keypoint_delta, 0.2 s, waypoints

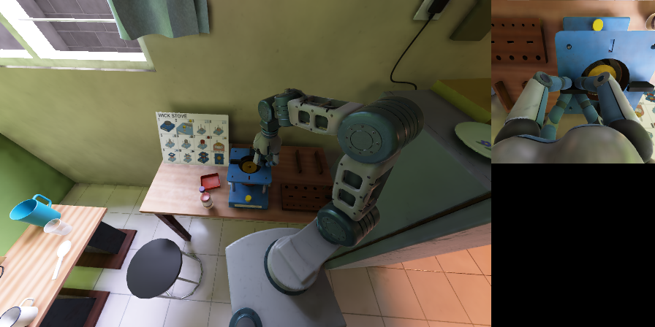R 84 568 453, 0 100 0, -66 0 75, 15, tips 0 -17 156, 17 0 157, 0 17 157, -17 0 157. Base. Head -11 52. Camera 770, 0 79 61, 100 0 0

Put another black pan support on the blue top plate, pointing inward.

R500506500491500511509500490t500510495i483500491m500484491r517500491 B500500500 E501500
